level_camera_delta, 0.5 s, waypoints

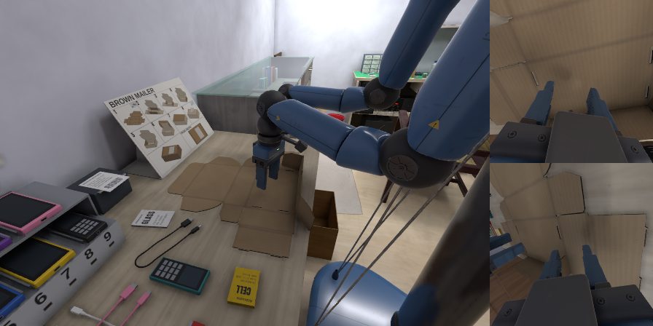R 109 397 766, -21 78 -59, 20 63 75, 36. L 55 391 561, -3 100 0, 61 2 79, 55. Base. Camera 1266, -2 51 86, 100 3 0

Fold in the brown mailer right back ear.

R453504520483508504499 L548460471497563505481 B500500500
